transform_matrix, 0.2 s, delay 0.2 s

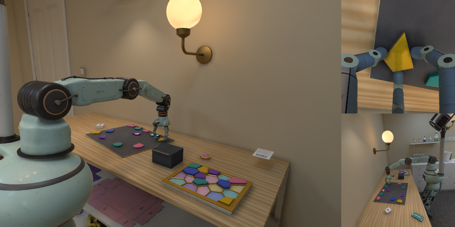R 701 67 24, 0 -1 -100, 42 91 0, 43, tips 0 -28 147, 26 16 146, -26 15 147. Base. Camera -320 -722 493, 79 57 -23, 59 -81 2
matrix: -0.909 0.416 0.004 0.701 0.416 0.909 -0.007 0.067 -0.006 -0.005 -1.000 0.024; gripper: 0.043; thumb: 0.000 -0.028 0.147; index: 0.026 0.016 0.146; middle: -0.026 0.015 0.147
base: 0.000 0.000 0.000

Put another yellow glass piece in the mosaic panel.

matrix: -0.909 0.416 0.004 0.701 0.416 0.909 -0.007 0.067 -0.007 -0.005 -1.000 0.024; gripper: 0.024; thumb: 0.000 -0.020 0.144; index: 0.018 0.010 0.144; middle: -0.015 0.010 0.143
